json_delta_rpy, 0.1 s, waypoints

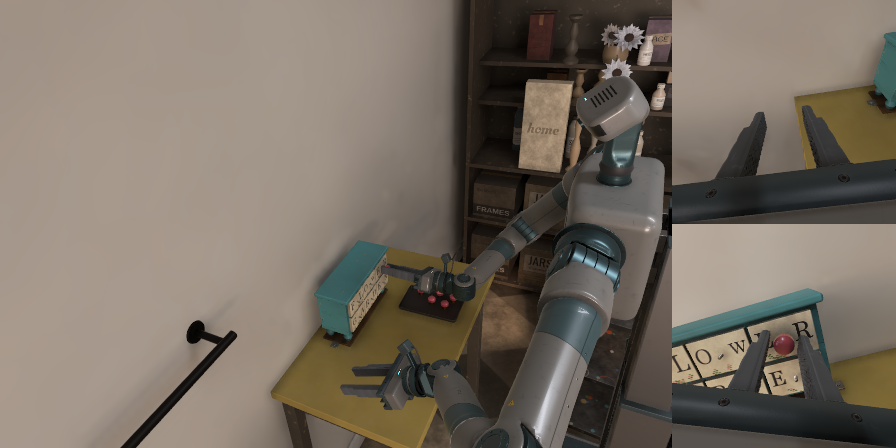R 657 -91 149, 100 1 0, 1 -91 -41, 37. L 512 429 230, 90 0 -43, 0 -100 0, 48. Base. Camera 54 1116 1199, 46 -71 -53, -87 -48 -11

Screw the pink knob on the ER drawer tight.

{"right": {"position": {"x": 0.2, "y": -0.1, "z": -0.3}, "rotation": {"roll": -39.8, "pitch": -0.7, "yaw": 0.3}}, "left": {"position": {"x": 0.7, "y": -0.3, "z": -0.1}}, "base": {"forward": -0.4, "left": -0.4, "turn_left": 0.0}}
